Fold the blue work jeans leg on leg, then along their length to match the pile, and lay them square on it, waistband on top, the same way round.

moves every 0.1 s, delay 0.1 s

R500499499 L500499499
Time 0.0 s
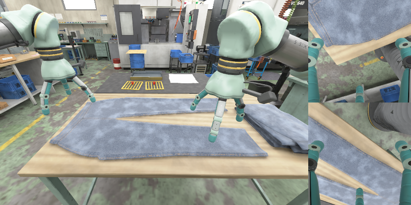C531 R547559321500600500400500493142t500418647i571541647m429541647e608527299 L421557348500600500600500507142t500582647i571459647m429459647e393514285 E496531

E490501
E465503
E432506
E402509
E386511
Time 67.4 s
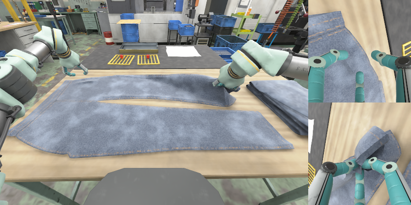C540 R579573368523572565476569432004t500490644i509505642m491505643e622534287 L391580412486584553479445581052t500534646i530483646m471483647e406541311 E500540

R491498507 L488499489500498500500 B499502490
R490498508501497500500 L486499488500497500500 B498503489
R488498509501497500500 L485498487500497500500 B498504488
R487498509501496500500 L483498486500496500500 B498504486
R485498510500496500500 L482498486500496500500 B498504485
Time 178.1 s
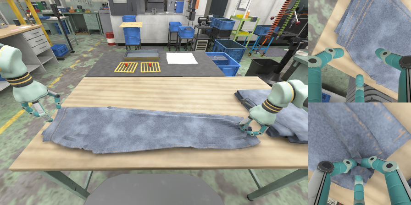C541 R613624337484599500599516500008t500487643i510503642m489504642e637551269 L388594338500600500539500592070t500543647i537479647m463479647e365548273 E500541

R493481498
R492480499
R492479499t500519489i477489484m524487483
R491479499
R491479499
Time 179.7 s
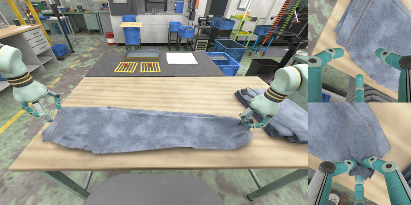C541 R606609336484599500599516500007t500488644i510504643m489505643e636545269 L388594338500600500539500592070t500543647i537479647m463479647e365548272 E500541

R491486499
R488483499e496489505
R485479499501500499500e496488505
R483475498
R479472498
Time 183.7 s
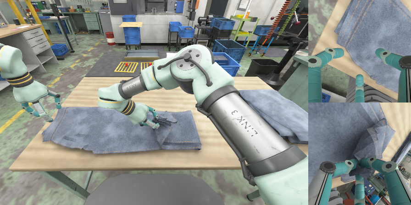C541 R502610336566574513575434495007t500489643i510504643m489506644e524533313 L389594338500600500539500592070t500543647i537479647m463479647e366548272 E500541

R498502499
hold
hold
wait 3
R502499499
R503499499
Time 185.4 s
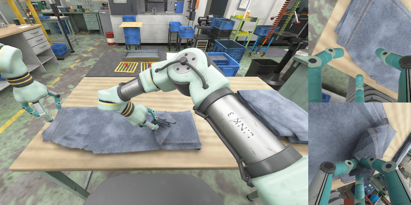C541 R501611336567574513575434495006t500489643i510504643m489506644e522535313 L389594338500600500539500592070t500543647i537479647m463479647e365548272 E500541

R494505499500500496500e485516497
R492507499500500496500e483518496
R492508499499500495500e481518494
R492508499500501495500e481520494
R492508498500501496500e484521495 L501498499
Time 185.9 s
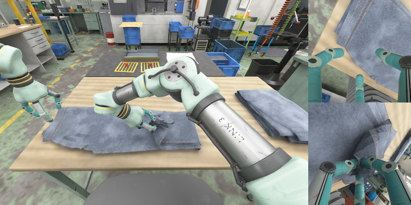C541 R499614336571570512570429495006t500490643i510504643m489506644e516541311 L389594338500600500539500592070t500543647i537479647m463479647e366547272 E500541

R494506498500500497500e488520497
R495504498500500498500e491519498
R497501499t500506495i488495491m514492490e494515499
R498499499500500499500t500485502i509507502m492504501e495512499
R498497499t500471503i525517504m476514503e497506498
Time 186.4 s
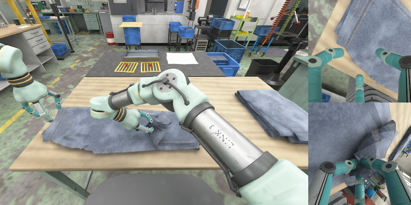C541 R496616336574567512568426495007t500489643i510504643m489506644e514546311 L389594338500600500539500592070t500543647i537479647m463479647e366548272 E500541

R498496498t500470503i528519504m473516503e497506499
R498496498i522514502m478513502e497506499
R499496499i510506500m491506500e496505499
R499497499i502501500m498501500e497506499
R498497499e497505498
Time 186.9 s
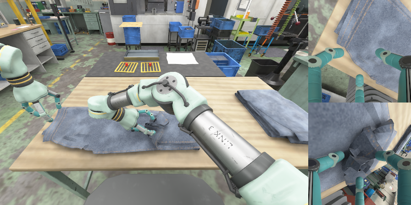C541 R495616336574566512567426495071t500457646i538522646m462522647e514548311 L389594338500600500539500592070t500543647i537479647m463479647e366548272 E500541

R498496499e497507499
R498496499e496508499
R498497498e498508499
R499497499e498507499
R499496499e497506499
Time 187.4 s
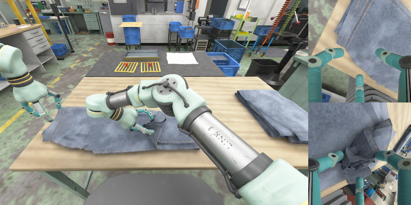C541 R494615336574566512567426495070t500457646i537522647m463521647e514550311 L389594338500600500539500592070t500543647i537479647m463479647e366547272 E500541

R499496499e497507499
R498497499
R498497499
R498496499e497506499
R499496498
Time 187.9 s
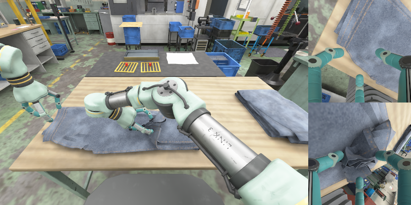C541 R492614336574566512567426495070t500457646i537522647m463521647e513552311 L389594338500600500539500592070t500543647i537479647m463479647e366548272 E500541

hold
hold
R501498499
hold
hold
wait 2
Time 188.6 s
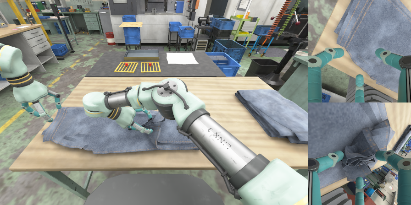C541 R492613336574566512567426495070t500456646i537522647m463521647e513553311 L389594338500600500539500592070t500543647i537479647m463479647e366548272 E500541

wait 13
R500498499500500501500
R499496499
R496492498500500503500
R494489498501500504500
R491485498501499505500
R490482499501499505500t500504500i496498500m504498500
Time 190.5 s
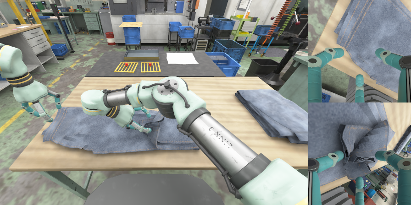C541 R489610336571569512570429495070t500456646i537522647m463521647e513551311 L389594338500600500539500592070t500543647i537479647m463479647e366548272 E500541

R490480499500499506500t500512500i490494500m511494500
R491478499500500508500i490494500
R496478499500500510500t500511500i490494500m511494500
R502479499500499513500t500511500i490494500m511494500e524487510
R511479499499499516500t500511500i490494500m510494500e538487515
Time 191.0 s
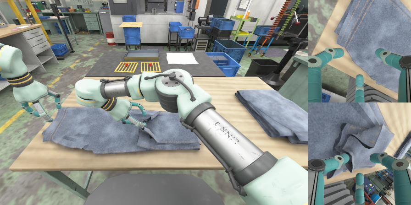C541 R486603336564576513577436495044t500470646i526515647m475515647e515546311 L389594338501600500539500592070t500543647i537479647m463479647e366548272 E500541

R519479500499499519500t500502500i496498499m504498499e551488518
R528480500498499520500t500510496i486492493m514492493e562490518
R534482500498499520500t500501500i497499499m503498499e567494516
R539484500498500520500t500510497i488493495m512493495e571496512
R540485500498500520500t500515493i482490489m518489489e573497507
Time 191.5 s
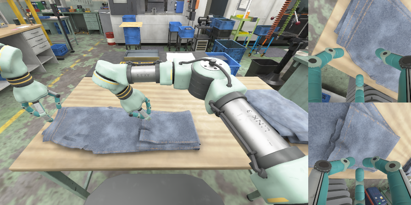C541 R496596337539591513592461498016t500481645i513508644m488507644e543541319 L389594338500600500539500592070t500543647i537479647m463479647e366548272 E500541

R540488500498500520500t500499500i502501501m499501501e572502503
R539491500498499520500t500503499i496498499m504498499e570507499
R536495500498499519500t500492505i510507506m489507506
R533499500498499519500i508505505
R530504499498499519500
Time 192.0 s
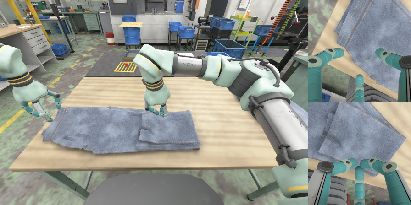C541 R510593337511599511599489499015t500483646i513508645m487507645e572544318 L388594338500600500539500592070t500543647i537479647m463479647e365548272 E500541

R529509500498499519500
R529515499497499519500
R528519500497499519500
R527522500498499518500
R525523500499500517500
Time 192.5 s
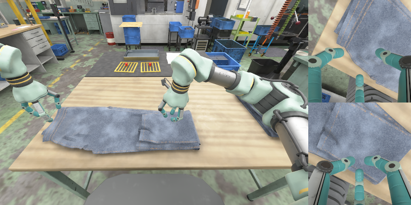C541 R520599337484598507599516501022t500481647i516510647m483509646e594560311 L388594338501600500539500592070t500543647i537479647m463479647e365548272 E500541

R522523499499500515500
R518522499499500513500
R515519499499499511500e520531480
R512516500499500509500
R509511499499500506500
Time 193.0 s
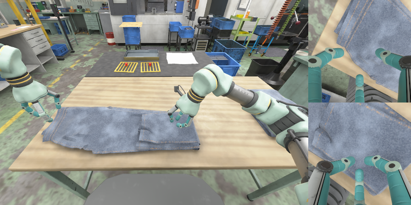C541 R527608337466594506594534501022t500481647i516510647m483509646e605574302 L388594338500600500539500592070t500543647i537479647m463479647e365548272 E500541

R506508499499500504500
hold
hold
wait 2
L500498498
L496498495500499500500 B501499497
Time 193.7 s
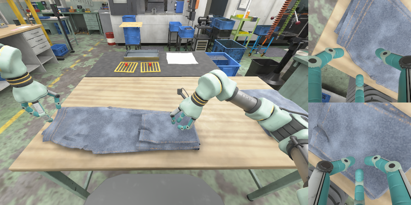C541 R528610337463593505593537501022t500481647i516510647m483509646e607577300 L388594338500600500539500592070t500543647i537479647m463479647e365548272 E500541

L492498491 B502497494
L487498486500498500500 B504495490
L483498482500497501500 B505493488
L478498478500496501500 B505492485
L473499473500495500500 B506491483
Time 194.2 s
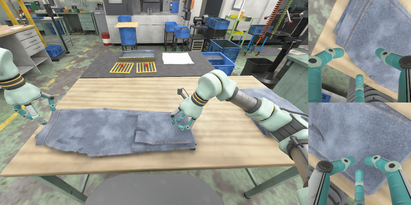C541 R528610338463593505593537501022t500481647i516510647m483509646e607577300 L382594333500600500536500593070t500543647i537479647m463479647e362548266 E500541

L470498469500495500500 B507490480
L467499466500495500500 B507489479
L467498465500495500500 B507488478
L466498462500494500500 B508488478
L466498461500494500500 B508488477
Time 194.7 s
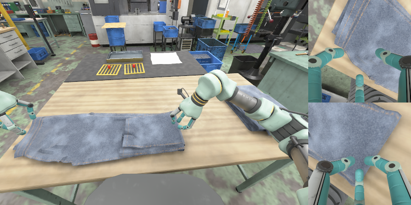C541 R528610338463593505593537501022t500481647i516510647m483509646e607577300 L368594320500600501529499596070t500543647i537479647m463479647e357550251 E500541

L467499461500494500500 B508488477
L469499462500494500500 B508488478
L471498463500495501500 B507489480
L474498466499495501500 B506491482
L477498468499496500500 B506492484
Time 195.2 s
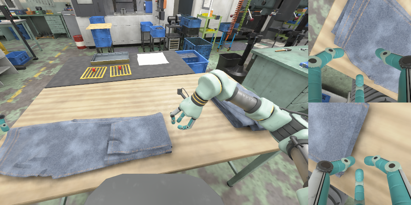C541 R528610338463593505593537501022t500481647i516510647m483509646e607577300 L355594304500600501521499598070t500543647i537479647m463479647e354552235 E500541

L480499472500496500500 B505493486
L484499478500497500500 B504494489
L489498483 B503496492
L493498488500498500500 B502497495
hold
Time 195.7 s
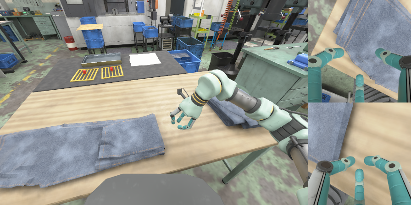C541 R528610338463593505593537501022t500481647i516510647m483509646e607577300 L348594296500600500517500598070t500543647i537479647m463479647e354553228 E500541

hold
hold
hold
hold
R502497499t500498500i501501500m499501500 Lt500501500i501499500m499499500
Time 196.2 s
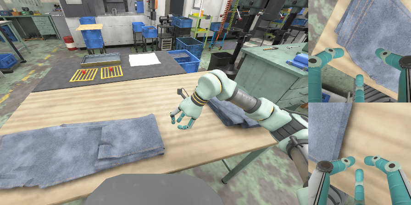C541 R528610338463593505593537501022t500481647i516510647m483509646e607577300 L348594296501600500516500599070t500543647i537479647m463479647e355553227 E500541

R503495499t500490500i509505500m491506500 L501499499500502500500t500508500i507496500m493496500
R505490500t500482500i516509500m484510500 L499500500501503500500
R507486500t500476500i521512500m479513500 L498501500501505500500
R510481501t500474500i524514500m477514500 L498502501501507499500
R512477502t500474500i524514500m476514500 L497503501501509499500
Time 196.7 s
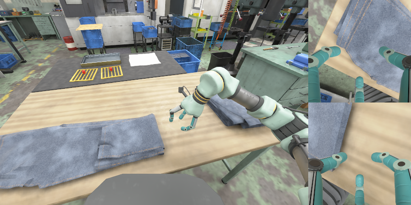C541 R530607338463593505593537501063t500460647i533519647m466520647e608576300 L348594296501600501520499598084t500551647i544475647m457475647e355553227 E500541

R517473503t500477500i522513500m478512500 L497504502501511499500
R521470504i514508499 L496505502501513499500
R525469505502501500500 L495506503502515499500
R528470506505503499500 L495506503502516499500
R531472506509505498500 L495507503502517499500
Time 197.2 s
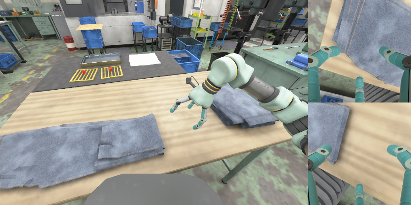C541 R538595340463593507593537500119t500433647i558534647m442534647e613567298 L345597297503600502539497592085t500551647i544475647m456475647e355553228 E500541

R533474507511506497500 L495507503502517499500
R535474509512507497500 L494507503502517499500
R537475511513508497500 L494507504502517498500
R538476512513508497500 L494507504502517498500
R540477513513508497500 L495507504502517498500
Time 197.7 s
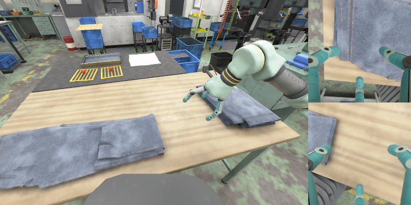C541 R553585345469591526594533497119t500433647i559534646m441534647e622560291 L343601299506600504560493579085t500551647i544475647m456475647e354553229 E500541

R541478515513507497500 L495506503502517499500
R543478517513507497500e516497481 L495506503502516499500
R545480518513507497500e514498482 L494507503502516499500
R547481519513508497500e514498481 L494507504502517499500
R549482520513508497500 L494507504502517499500
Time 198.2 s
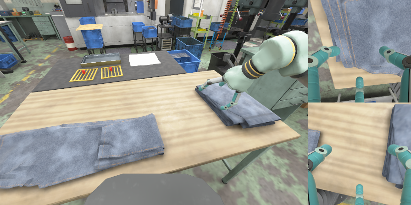C541 R570576353476586546595530493119t500433647i559534646m441534647e629557282 L340604301509599504577490562085t500551647i544475647m456475647e354553231 E500541

R550483522513508497500 L494507504502517499500
R552486523513508497500 L494507503502517499500
R553488524513507497500 L494507503502516499500
R553490525513507497500 L495506504502516499500
R552492524512507498500 L495506503502515499500
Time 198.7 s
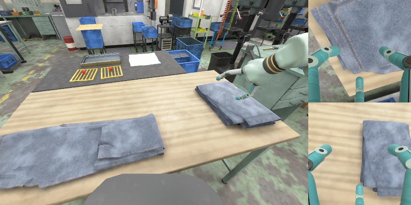C541 R592570363485577562595528488119t500433647i559534646m441534647e634557274 L337608303512599504590487542085t500551647i544475647m456475647e354553234 E500541

R548494522511506498500 L496505503502514499500
R543495520510506498500 L496505502501512499500
R536497516508505498500 L497503502501510499500
R529498513506504498500 L498502501501507499500
R521499509505502499500 L499501500501505499500
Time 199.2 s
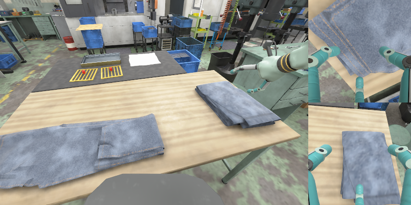C541 R609569372493568572595527484119t500433647i559534646m441534647e636559270 L336610304515599504595485526085t500551647i544475647m456475647e354553237 E500541

R514498506503502499500 L499500500501503500500
L499500500500502500500
R504499501 L500499499
hold
hold
